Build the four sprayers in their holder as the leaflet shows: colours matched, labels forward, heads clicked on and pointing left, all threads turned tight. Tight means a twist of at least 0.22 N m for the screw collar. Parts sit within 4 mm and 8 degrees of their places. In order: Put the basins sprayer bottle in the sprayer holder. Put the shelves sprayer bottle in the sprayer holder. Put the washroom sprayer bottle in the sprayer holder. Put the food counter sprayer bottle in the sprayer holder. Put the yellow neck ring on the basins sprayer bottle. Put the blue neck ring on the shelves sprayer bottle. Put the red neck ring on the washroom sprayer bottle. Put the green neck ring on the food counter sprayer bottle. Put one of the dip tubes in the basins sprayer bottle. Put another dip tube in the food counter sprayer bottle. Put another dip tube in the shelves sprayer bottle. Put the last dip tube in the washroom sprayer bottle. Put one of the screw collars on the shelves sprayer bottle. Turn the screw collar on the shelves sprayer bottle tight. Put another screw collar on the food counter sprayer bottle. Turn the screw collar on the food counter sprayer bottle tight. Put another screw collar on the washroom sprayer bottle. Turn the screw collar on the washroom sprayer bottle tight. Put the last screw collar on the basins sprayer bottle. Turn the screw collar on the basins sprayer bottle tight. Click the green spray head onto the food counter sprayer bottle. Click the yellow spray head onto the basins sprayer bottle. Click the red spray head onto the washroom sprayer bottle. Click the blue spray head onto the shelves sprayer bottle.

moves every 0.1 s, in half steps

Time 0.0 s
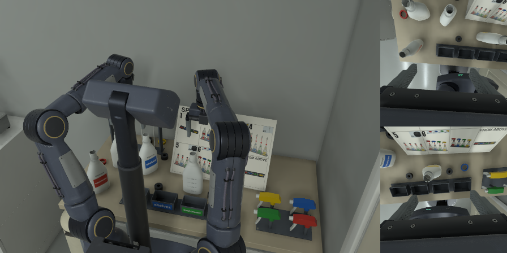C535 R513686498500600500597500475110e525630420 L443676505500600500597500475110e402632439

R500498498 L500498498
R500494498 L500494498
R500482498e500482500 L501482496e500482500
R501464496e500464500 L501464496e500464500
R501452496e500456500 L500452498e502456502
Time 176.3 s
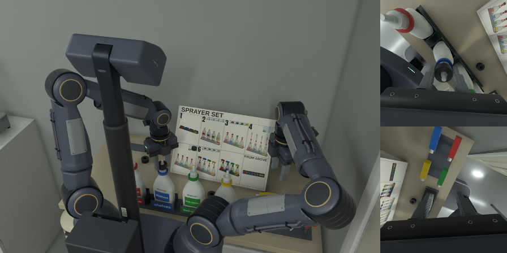C535 R571692456500600500523500403052e574642378 L474711487500600500591500542035e414611456

L496500497500614500500
L496500499500614500500
L496500499500616500500
L498500500500614500500
L498500498500614500500
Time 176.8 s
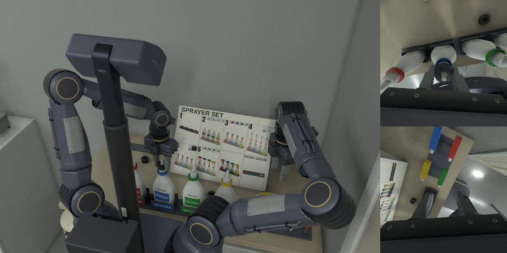C535 R571692456500600500523500403052e574642378 L474711487501600500580499440035e411612460

L498500498500618502500
L496500497500614500500
L496500499500614500500
L496500499500614500500
L498500498500616500500
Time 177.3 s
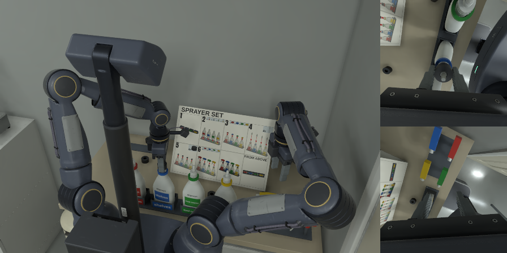C535 R571692456500600500523500403052e574642378 L474711487501600500483500401035e409614465

L498500498500614500500
L496500499500614500500
L496500499500614500500
L496500497500614500500
L498500498500616500500
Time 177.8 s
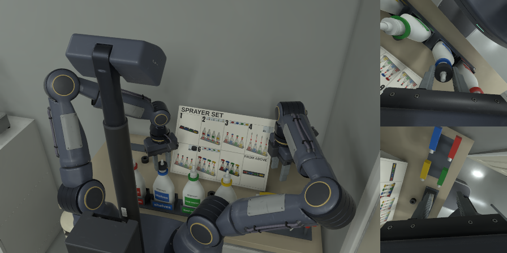C535 R571692456500600500523500403052e574642378 L474711487500600499405500470035e406617470

L498500500500614500500
L496500499500612500500
L496500499500614500500
L496500497500616500500
L498500498500586500500
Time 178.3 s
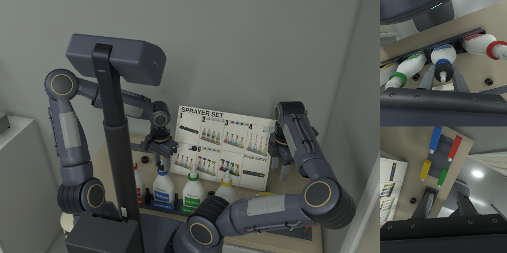C535 R571692456500600500523500403052e574642378 L474711487499600499428500570035e404620476

L498500500500538498500
hold
hold
L498500498502500500512
hold
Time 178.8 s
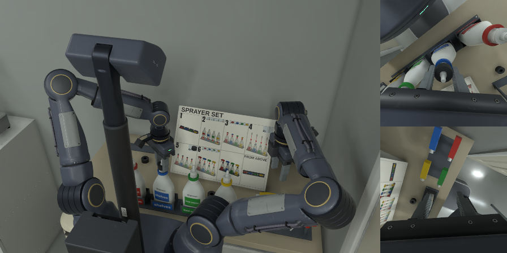C535 R571692456500600500523500403052e574642378 L474711487499600500441500581035e403621476

hold
hold
hold
hold
hold
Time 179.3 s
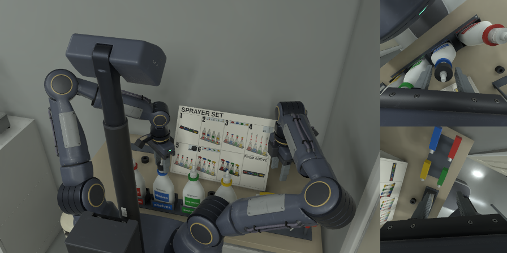C535 R571692456500600500523500403052e574642378 L474712487499600500441500581047e403621476

L498498498500470500500
L498498498500422500500
L498498498500394500500
L498498498500384500500
L498498500500384500500
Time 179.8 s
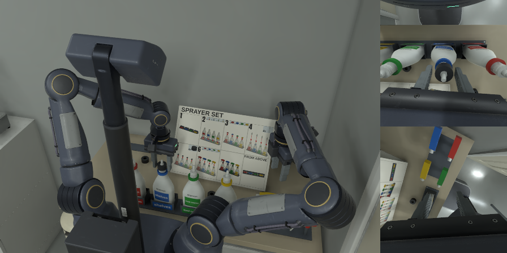C535 R571692456500600500523500403052e574642378 L474711487500600499403500523047e405618472

L498500500502384500500
L498500498502386500500
L496498497500386500500
L496498497500386500500
L498500500500386500500
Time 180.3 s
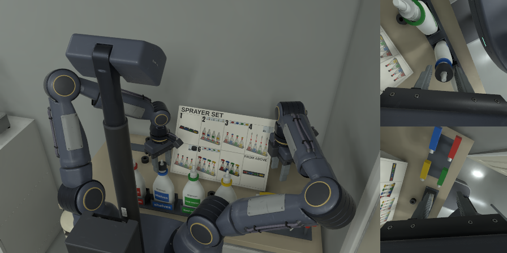C535 R571692456500600500523500403052e574642378 L474711487500600500435500424047e408615467

L498500498500384500500
L498498498500384500500
L498498498500384500500
L498498500500382500500
L496498499500386500500
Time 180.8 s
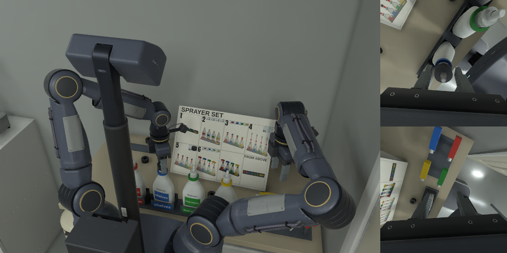C535 R571692456500600500523500403052e574642378 L474711487501600500538500408047e410613462

L496500499500384500500
L498500498500384500500
L498500498500386500500
L498498500500384500500
L496498499500386500500
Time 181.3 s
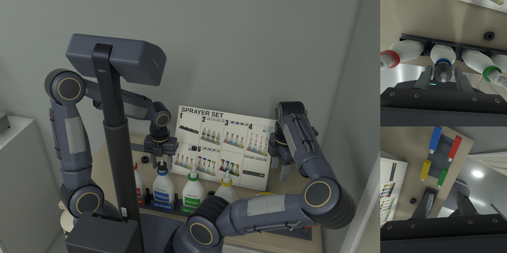C535 R571692456500600500523500403052e574642378 L474711487500600500600500493047e413612458

L496500497500386500500
L498500498500384500500
L498498500500416500500
L498498500500462500500
hold
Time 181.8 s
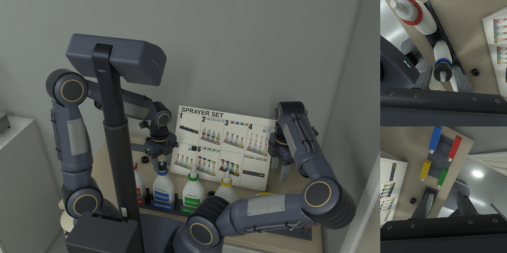C535 R571692456500600500523500403052e574642378 L474711487500600500573500568047e416611455

hold
L496500497500500500460
L496500497500500500460
L498498498500502500460
L498498500
hold
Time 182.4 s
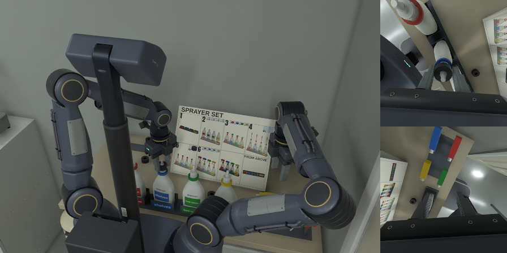C535 R571692456500600500523500403052e574642378 L474711487500600500573500568034e416611455

L496500499500500500463
hold
hold
L498500498500510500500
L498500498500552500500
L498500500500596500500
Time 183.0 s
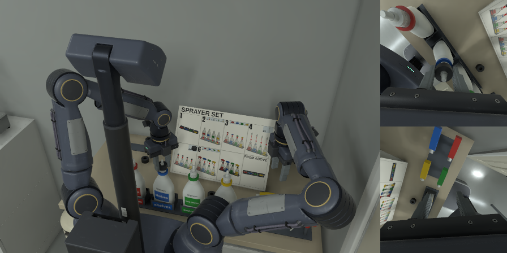C535 R571692456500600500523500403052e574642378 L474711487500600500589500545034e415611456

L496500499500614498500
L498500500500616498500
L498500498500616500500
L498500498500616500500
L498500500500618498500
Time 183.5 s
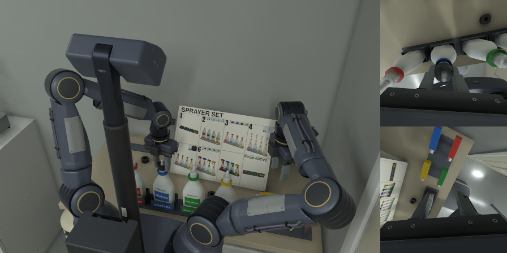C535 R571692456500600500523500403052e574642378 L474712487500600500581500441034e412612460

L498500500500614498500
L498500498500616500500
L498500498500616500500
L498500500500618498500
L498500500500618498500
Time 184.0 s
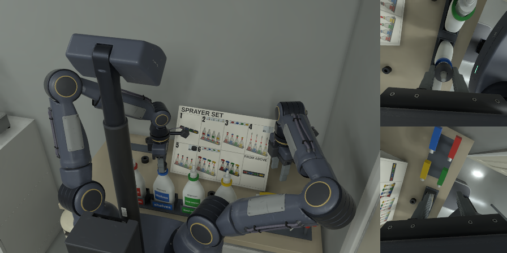C535 R571692456500600500523500403052e574642378 L474712487500600500484500401034e409614464

L498500498500616500500
L498500498500616500500
L496500499500616500500
L496500499500618500500
L496500497500614500500
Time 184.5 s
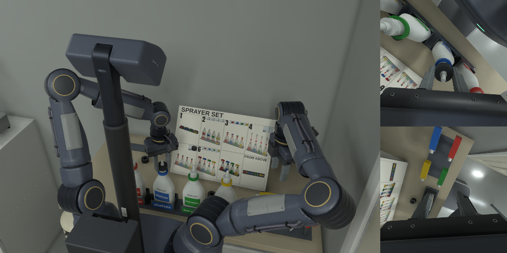C535 R571692456500600500523500403052e574642378 L474712487500600500405500470034e407617469

L498500498500616500500
L498500498500618500500
L496500499500618500500
L496500499498616500500
L496500497500604500500
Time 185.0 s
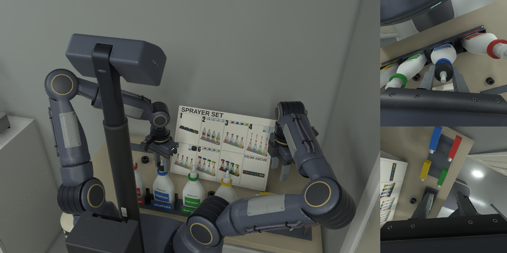C535 R571692456500600500523500403052e574642378 L474712487500600500429500571034e404620475

L498500498500564500500
hold
L498500498500502500500
hold
L496500497500500500512
hold
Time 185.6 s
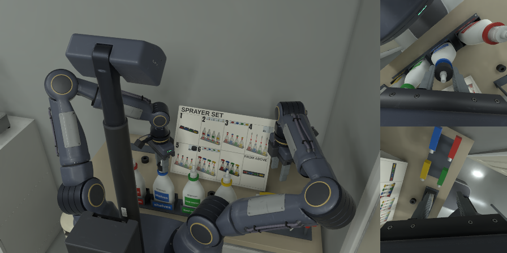C535 R571692456500600500523500403052e574642378 L474712487500600500444500583034e403621477

hold
hold
hold
L498498500
L498498500500490500500
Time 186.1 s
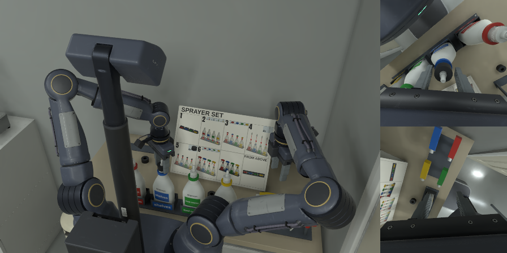C535 R571692456500600500523500403052e574642378 L474712487499600500443500582046e403621477

L498498498500450500500
L498498498500410500500
L498498498500392500500
L498500498500390500500
L498500500502388500500
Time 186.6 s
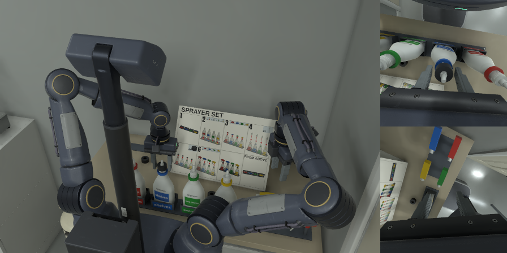C535 R571692456500600500523500403052e574642378 L474712487500600499400500508046e405618472

L498498500502392500500
L496498497500388500500
L496498497500388500500
L498498498500390500500
L498500500500388500500
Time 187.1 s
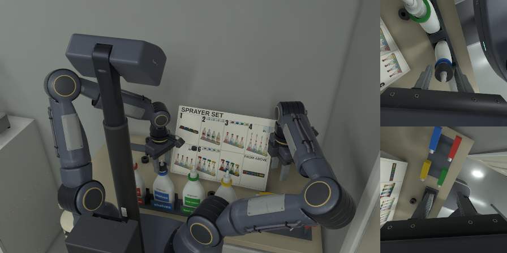C535 R571692456500600500523500403052e574642378 L474712487500600500443500418046e408615467

L498500500500388500500
L498500498500388500500
L498498498500390500500
L496498497500390500500
L498498498500390500500
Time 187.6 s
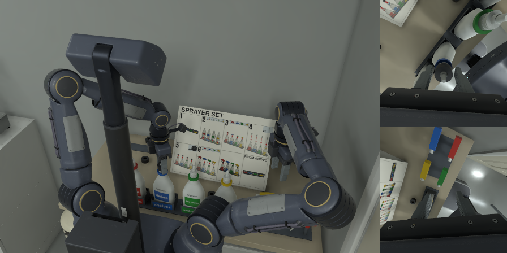C535 R571692456500600500523500403052e574642378 L474712487501600500544500410046e410613463

L498500500500392500500
L498500500500392500500
L496498497500390500500
L496498497500388500500
L498500500500390500500
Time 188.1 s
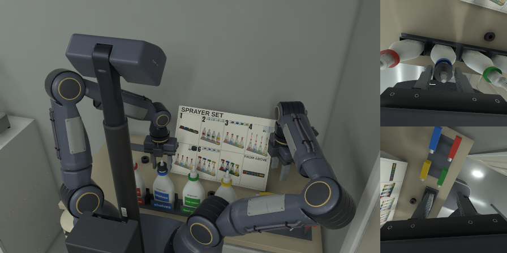C535 R571692456500600500523500403052e574642378 L474712487500600500600500493046e413612459

L498500500500392500500
L498498498500402500500
L496498497500440500500
L496500499500480500500
hold
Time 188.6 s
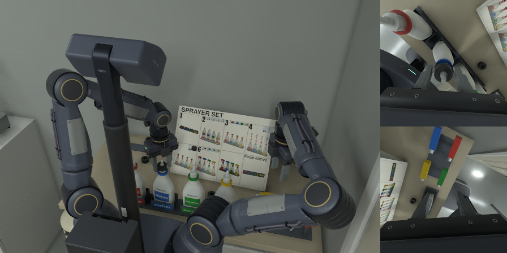C535 R571692456500600500523500403052e574642378 L474712487500600500587500549046e415611456

hold
L498498498500500500460
L498498498500500500460
L498498498500500500460
hold
L498500500500500500464
